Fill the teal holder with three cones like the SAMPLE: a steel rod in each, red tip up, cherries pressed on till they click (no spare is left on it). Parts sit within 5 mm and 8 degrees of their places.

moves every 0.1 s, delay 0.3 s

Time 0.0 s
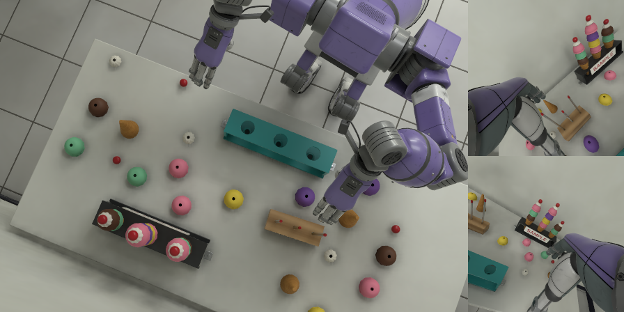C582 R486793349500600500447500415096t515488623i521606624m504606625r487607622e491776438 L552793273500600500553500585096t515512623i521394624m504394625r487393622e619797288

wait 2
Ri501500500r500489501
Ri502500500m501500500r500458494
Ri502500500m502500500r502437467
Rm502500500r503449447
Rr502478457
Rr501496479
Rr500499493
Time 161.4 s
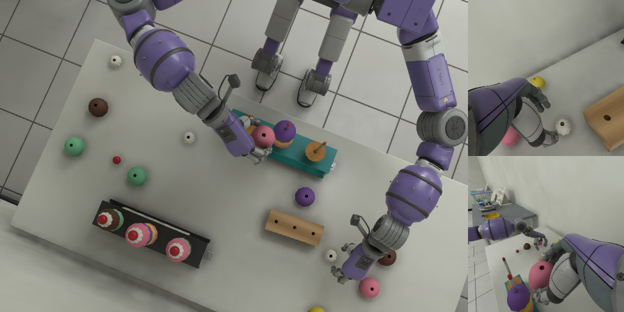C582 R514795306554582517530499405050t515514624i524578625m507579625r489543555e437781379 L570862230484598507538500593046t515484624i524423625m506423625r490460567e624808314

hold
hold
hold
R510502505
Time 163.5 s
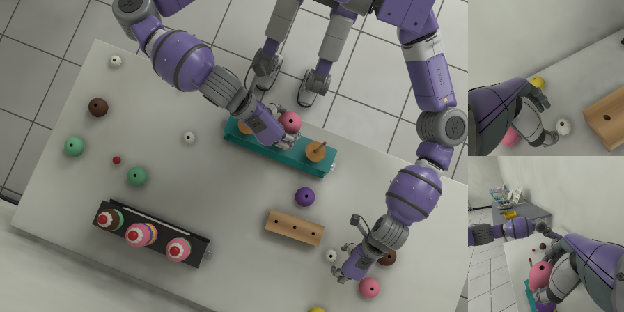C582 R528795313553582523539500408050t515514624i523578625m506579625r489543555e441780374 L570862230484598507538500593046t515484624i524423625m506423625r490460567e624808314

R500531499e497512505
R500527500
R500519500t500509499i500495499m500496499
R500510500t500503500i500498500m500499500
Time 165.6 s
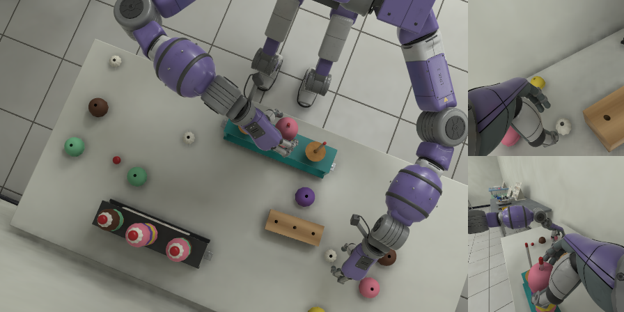C582 R527810312553582523539500408062t515508624i524585625m506585625r490540566e440786376 L570862230484598507538500593046t515484624i524423625m506423625r490460567e624808314

R453515497499513505500t500512500i500488500m500488500
R453522500499516505500t500502500i500497500m500497500e485498533
R453524501499517505500t500504500i500498500m500499500e487499533
R453525501499517506500t499500500i500498500m500498500
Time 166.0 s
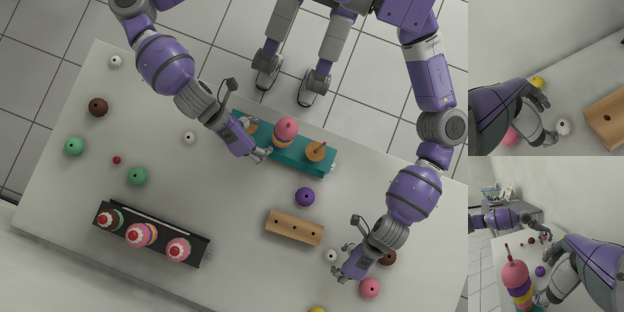C582 R510808307553583518533500405056t515511625i524582625m506582625r490540566e436786382 L570862230484598507538500593046t515484624i524423625m506423625r490460567e624808314

R455524501499516506500t500504500i500496500m500495500
R455524501499516506500t500501500i500499500m500499500
R455524501500516506500t500506499i500498500m500499500
R455524500501516506500t500502500m500499500
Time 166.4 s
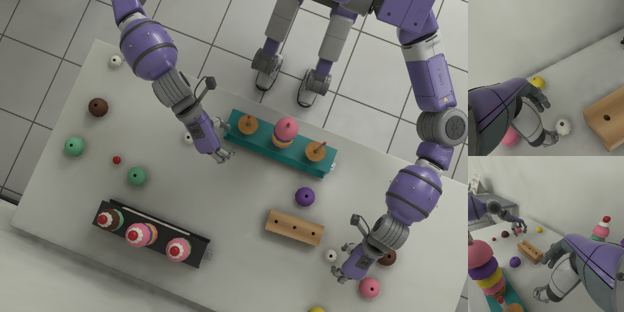C582 R490818307549587505509500400044t515517625i524576625m506577625r490540566e431787396 L570862230484598507538500593046t515484624i524423625m506423625r490460567e624808314

R454526500501517506500t500502500
R455525500501517506500t500506499i500496499m500496499r500500499
R455524500501517506500t500501500i500501500m500499500r500500501e499501510
R455524500502517505500t500499500i500501500e499500508
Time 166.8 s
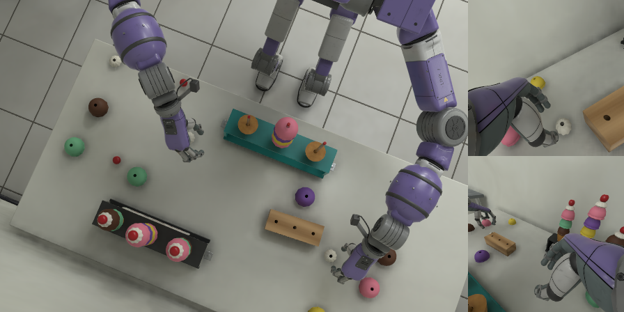C582 R471828307541591494486500401037t515521624i524573625m506574625r490540566e429788405 L570862230484598507538500593046t515484624i524423625m506423625r490460567e624808314

R455524500502516505500r500500501e500502503
R454525500502516506500
R454525500502517506500
R454526500503517505500
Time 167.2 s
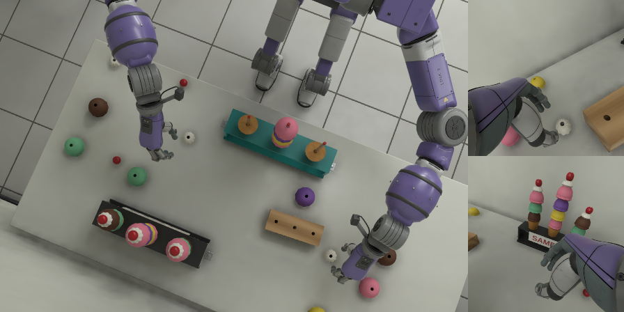C582 R451838307532594487462500407034t515523624i524572625m506571625r490540566e429789410 L570862230484598507538500593046t515484624i524423625m506423625r490460567e624808314

R454525499504517505500
R455524499504517505500
R455524498503516505500
R461521499503514504500e503505486
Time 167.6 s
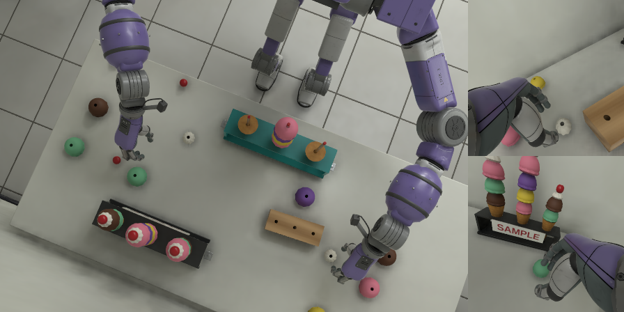C582 R432849307522596484442500419036t515521624i524572625m506572625r490540566e429791409 L570862230484598507538500593046t515484624i524423625m506423625r490460567e624808314

R470516499503511503500
R483508499502507502500
R494503499
hold
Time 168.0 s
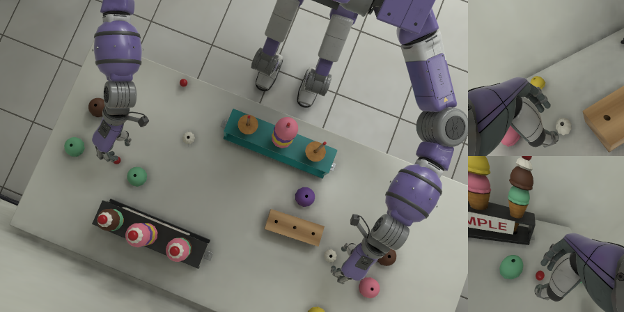C582 R413859307513598486425500434036t515521624i524572625m506572625r490540566e430795404 L570862230484598507538500593046t515484624i524423625m506423625r490460567e624808314

hold
hold
hold
L496511501
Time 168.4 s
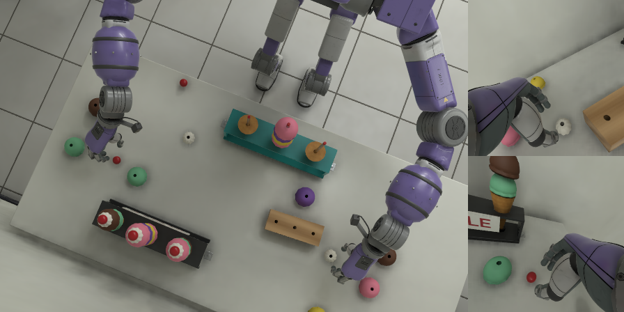C582 R409861307511599487421500439036t515521624i524572625m506572625r490540566e431795402 L570862230484598507538500593046t515484624i524423625m506423625r490460567e624808314

L493521502
R500501500 L492525503
L494521503
L494518503
L495516502
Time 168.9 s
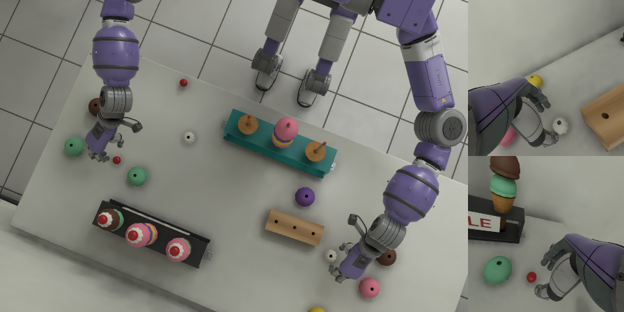C582 R409861307511599487421500439036t515521624i524572625m506572625r490540566e431795402 L569866230484598507538500593046t515484624i524423625m506423625r490460567e623810314

L497510501
hold
hold
R500500500 Lt500497500i500503500m500502500
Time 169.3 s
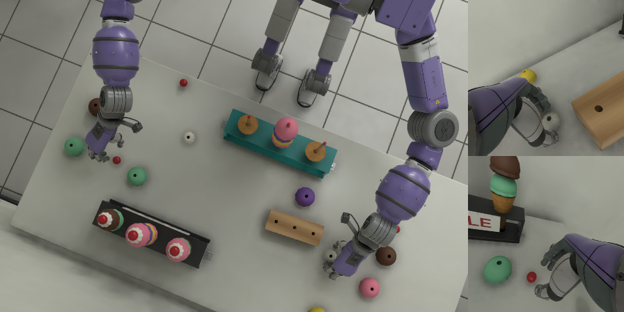C582 R409861307511599487421500439036t515521624i524572625m506572625r490540566e431795402 L566874231484598507538500593046t515484624i524423625m506423625r490460567e620814314

Lt500495500i500505500m500504500
Lt500495500i500505500
Lt500496500i500505500m500504500
Lt500496500i500505500m500504501
Lt500496500i500505500m500504501
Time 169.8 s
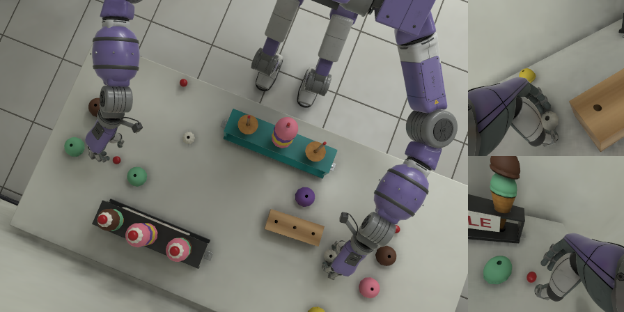C582 R409861307511599487421500439036t515521624i524572625m506572625r490540566e431795402 L566875231484598506538500593041t515481624i524426625m506424625r490460567e620814314

Lt500496500i500505500m500504501
Lt500496500i500505500m500505500
Lt500501500i500501500m500505500
Lm500505500
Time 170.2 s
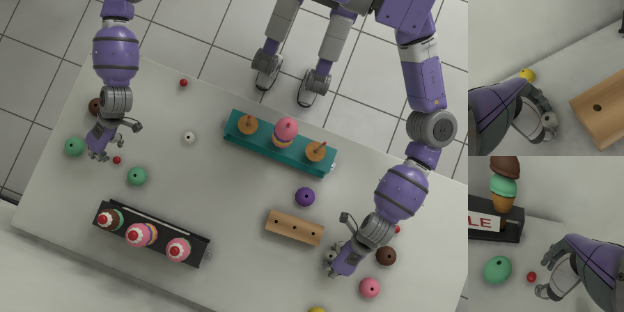C582 R409861307511599487421500439036t515521624i524572625m506572625r490540566e431795402 L566875231484598506538500593031t515477624i524432625m506429625r490460567e620814314

Lt500495499i499504499m500501499r500500499
Lt500489498i499505499m500501499r500500497
L500500500
L500486501r500500497
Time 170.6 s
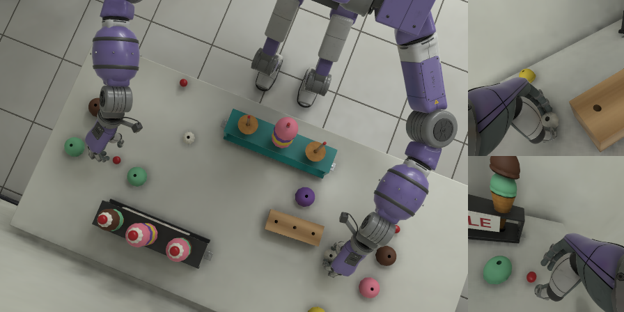C582 R409861307511599487421500439036t515521624i524572625m506572625r490540566e431795402 L566875231484598506538500593029t515477625i524433626m506433626r490460567e620814314

L499471503500501500500t501492499m500503500r500500497e513486499
L494459511500504500500m500503499r500500497
L489458521500508500500i500505499r500500497
L485460529500512500500
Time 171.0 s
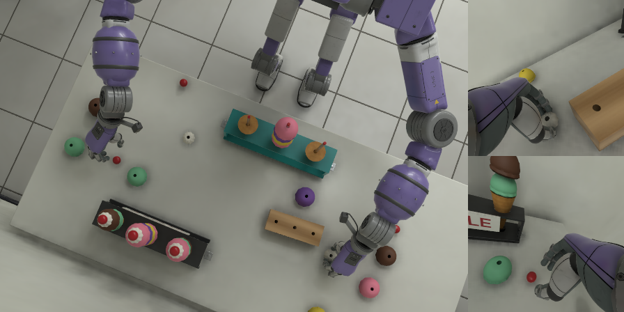C582 R409861307511599487421500439036t515521624i524572625m506572625r490540566e431795402 L566873232484598507538500593027t515475624i524434626m506432625r490460564e620814314

L483462535501515500500r500499498
L481463537501516500500
L480461538501516500500
L480462538501516500500r500499498
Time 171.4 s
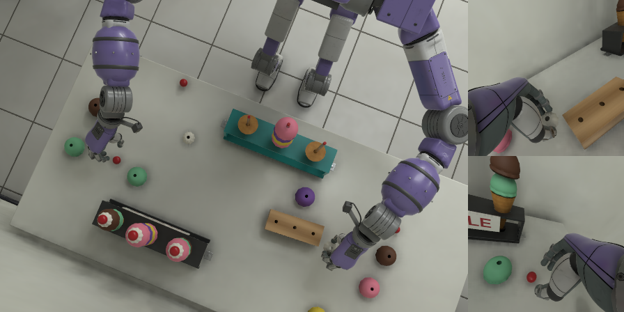C582 R409861307511599487421500439036t515521624i524572625m506572625r490540566e431795402 L562856239485599507547501588027t515475625i524434626m506432625r490460560e628807315

L480463538501516501500
L480463537501516501500e504486498
L480463538501516500500
L480462538501516500500
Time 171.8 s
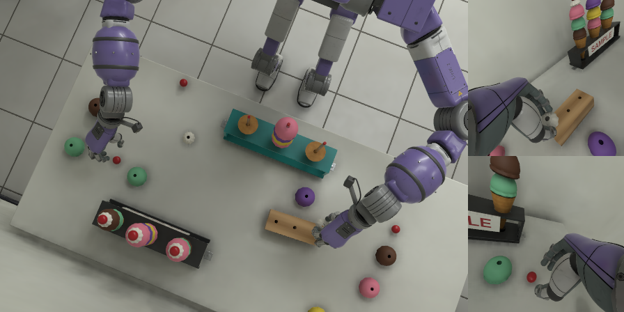C582 R409861307511599487421500439036t515521624i524572625m506572625r490540566e431795402 L555841255487599511565500576027t515475625i524434626m506432625r490458558e633803316

L480464537501516500500
L480463537500516500500
L480462539500517500500
L480462538501516500500
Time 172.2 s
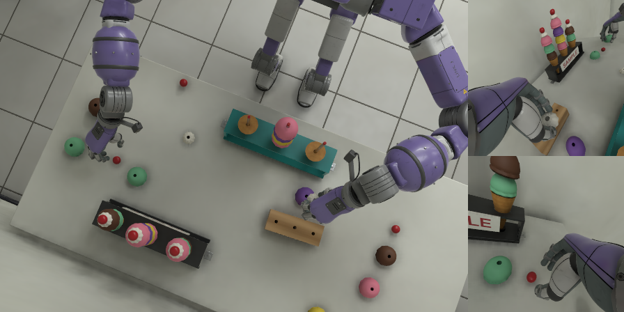C582 R409861307511599487421500439036t515521624i524572625m506572625r490540566e431795402 L547826271490599514580500560027t515475625i524434626m506432625r490458557e634797315

L480463537501515500500
L480464537501515500500
L481464537501516500500
L483468532501514501500e481484491
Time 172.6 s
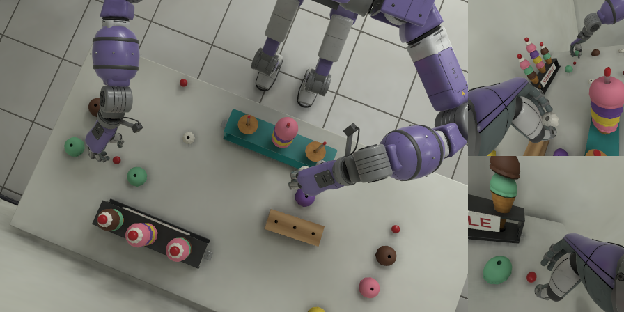C582 R409861307511599487421500439036t515521624i524572625m506572625r490540566e431795402 L539810287494599515592500539027t515475625i524434626m506432625r490458557e629793311

L487476525500510500500
L493486514500506500500
L498495505
Lt502492498i499505498
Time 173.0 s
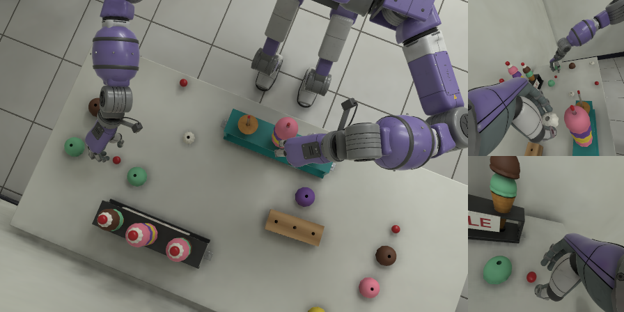C582 R409861307511599487421500439036t515521624i524572625m506572625r490540566e431795402 L532796302497599517598500519027t515475625i524434626m506432625r490458557e620787307

hold
L499501501
L498501507
L497501514
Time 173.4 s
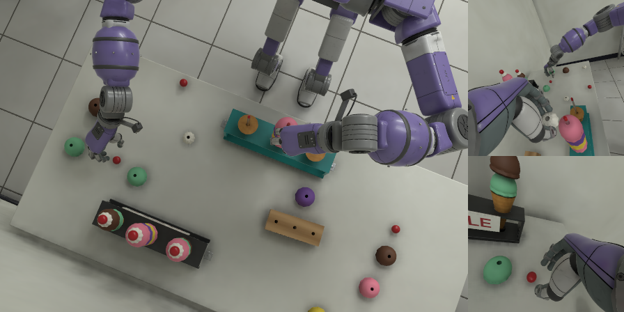C582 R409861307511599487421500439036t515521624i524572625m506572625r490540566e431795402 L530792306498599517599500514027t515475625i524434626m506432625r490458557e617785306

L497501518
L497502516
L498503510
L499505503
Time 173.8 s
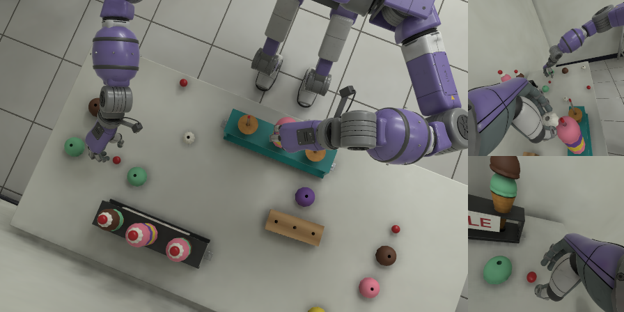C582 R409861307511599487421500439036t515521624i524572625m506572625r490540566e431795402 L529792309498599517599500514027t516475624i524434625m506432625r490458557e617785306

L500506501
L500506500
L500506500
L500505500
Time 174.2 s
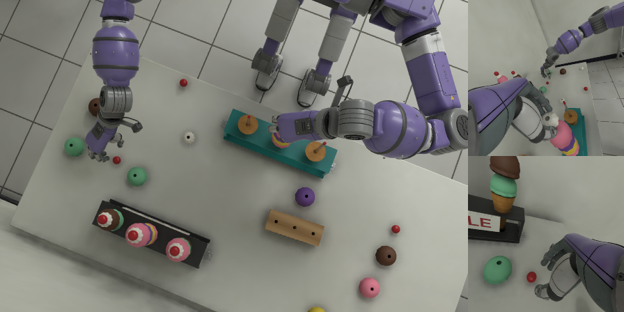C582 R409861307511599487421500439036t515521624i524572625m506572625r490540566e431795402 L529794313498599517599500514027t516475624i524434625m506432625r490458557e617785306

L500503500
hold
hold
L500507499
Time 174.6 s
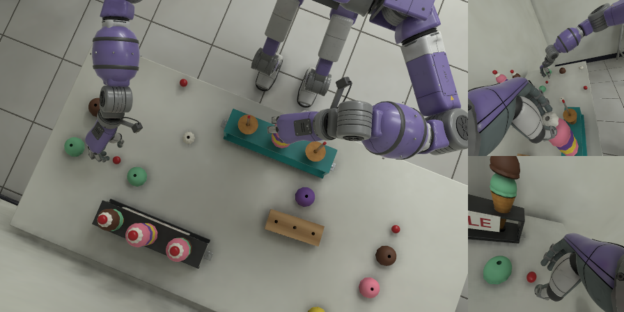C582 R409861307511599487421500439036t515521624i524572625m506572625r490540566e431795402 L529796313498599517599500514027t516475624i524434625m506432625r490458557e618787306

L500513499
L500514499
L500511500t500494499i499504499m500501500
Lt500498500i500501500
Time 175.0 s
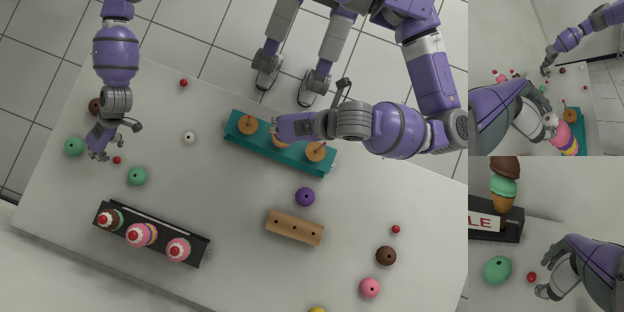C582 R409861307511599487421500439036t515521624i524572625m506572625r490540566e431795402 L529797313498599517599500514027t516475624i524434625m506432625r490458557e618788306

L500502500t500501500i500499500m500499500
Lt500501500i500499500m500499500
Lt500502500i500498500m500498500
Lt500502500i500497500m500497500
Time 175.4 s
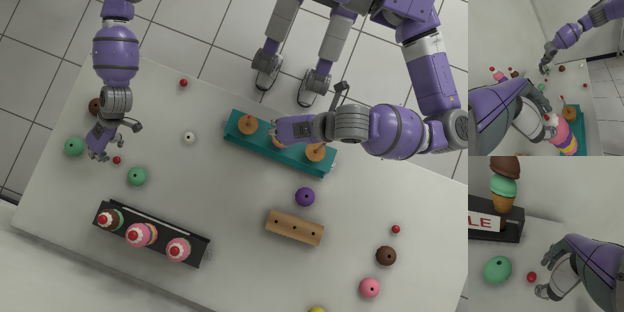C582 R409861307511599487421500439036t515521624i524572625m506572625r490540566e431795402 L529802313498599517599500514028t516475625i524434625m506432625r490458557e619790307

Lt500506500i500493500m500494500r500500501
Lt500505500r500501505
Lt500503500
Lr500501506
Lr500501504
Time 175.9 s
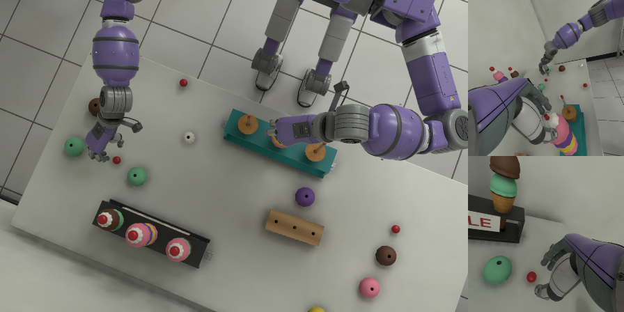C582 R409861307511599487421500439036t515521624i524572625m506572625r490540566e431795402 L529802313498599517599500514038t516480625i524428625m506427625r490458558e619790307

Lt499500500r500501503
Lr500500502
hold
Lr500500501
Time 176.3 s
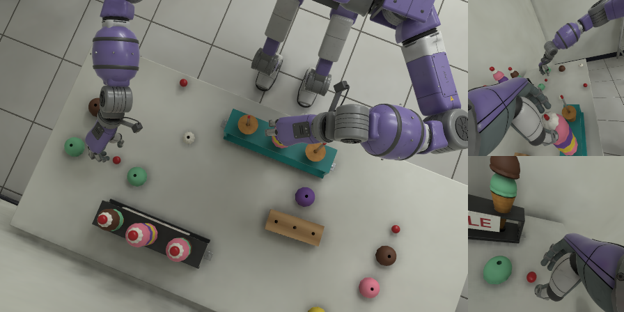C582 R409861307511599487421500439036t515521624i524572625m506572625r490540566e431795402 L529802313498599517599500514042t516482625i524425625m506425625r490460564e619790307

R499500500 L500498500
R494501498 L501485498500499500500
R490502496 L505474494501497500500t500502500i499497500m500497500
R492501496 L518478483502492500500t500507500i499492500m500492500
L530491471504486501500t500511500i500488500m500488500
L538503464505483502500
